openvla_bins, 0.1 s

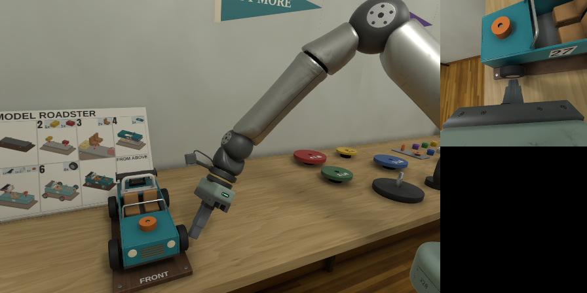R -58 194 568, -44 89 -14, -39 -5 92, 0. Base. Camera 1250, 3 -95 -31

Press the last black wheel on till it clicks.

126 128 127 128 128 128 1 128 128 128
